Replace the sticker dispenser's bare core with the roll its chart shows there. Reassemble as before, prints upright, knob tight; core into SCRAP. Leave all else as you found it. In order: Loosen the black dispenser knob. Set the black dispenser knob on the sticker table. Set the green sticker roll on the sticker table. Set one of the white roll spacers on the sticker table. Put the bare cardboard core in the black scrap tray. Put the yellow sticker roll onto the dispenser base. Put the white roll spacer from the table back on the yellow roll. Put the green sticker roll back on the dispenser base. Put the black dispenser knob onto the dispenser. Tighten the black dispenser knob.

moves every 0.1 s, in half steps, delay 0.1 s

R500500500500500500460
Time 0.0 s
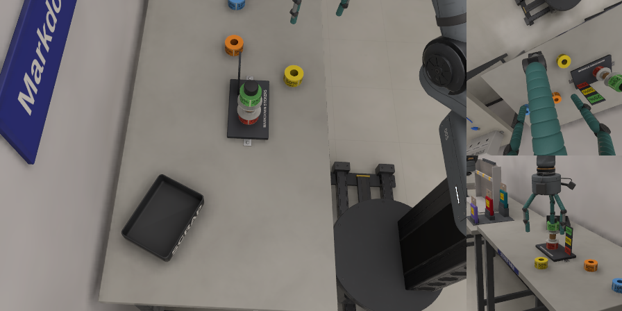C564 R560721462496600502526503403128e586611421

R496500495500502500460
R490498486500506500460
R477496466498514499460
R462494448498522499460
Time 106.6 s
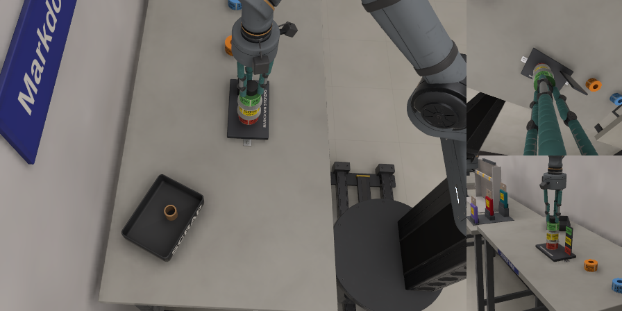C564 R520730407500600500415500552033e555615385

R500500500500610500500
R500500500500610500500
R500500500500610500500
R500500500500608500500
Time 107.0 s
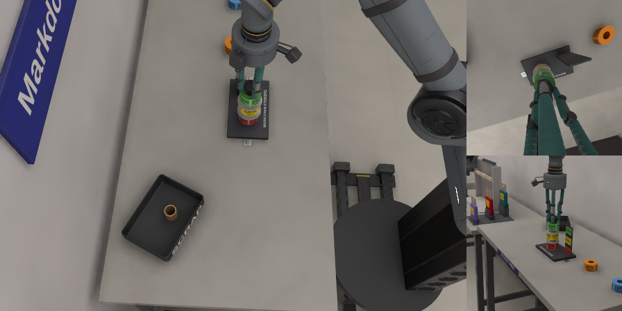C564 R520730407500600500481500598033e555616384

R501500498500610500500
R501500498500610500500
R501500498500608500500
R501500498500608500500
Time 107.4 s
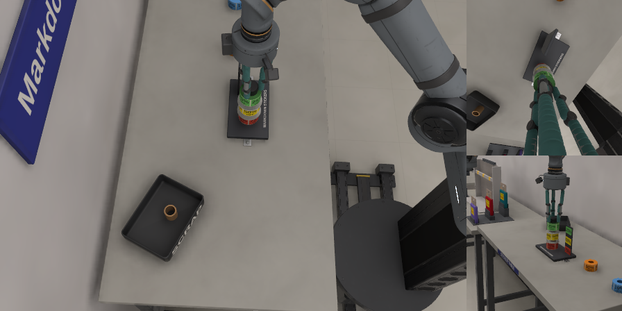C564 R520731407500600500559500581033e555617382

R501500498500610500500
R501500498500610500500
R499500497500610500500
R499500497499610502500
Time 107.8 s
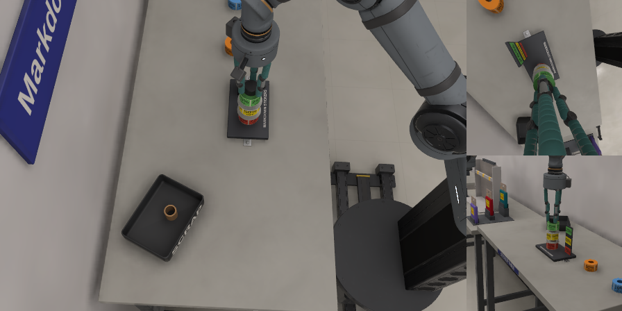C564 R520731407501600500599499511033e555618380

R498500499499610502500
R498500499500610500500
R498500499500610500500e504514486
R498500499500610500500
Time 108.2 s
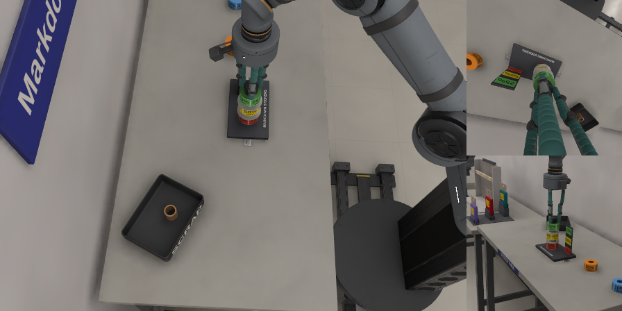C564 R520731407501600500582499443033e556619379

R498500499502610501500
R500500500500614500500
R500500500499618502500
R500500500499618502500
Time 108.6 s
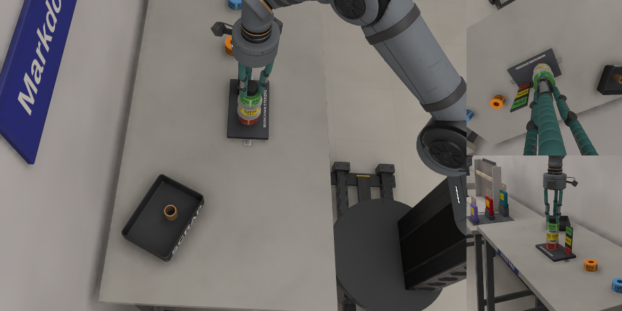C564 R520731407500600500507500400035e557622376

R500500500500612500500
R500500500501570498500
R500502500500532500500
hold
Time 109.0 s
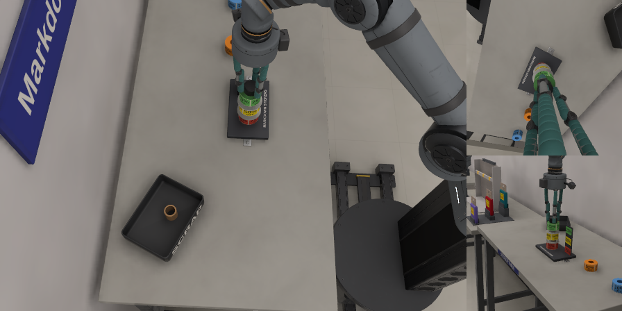C564 R520730407500600500459500409034e557623376

hold
R500502500500506500510
hold
hold
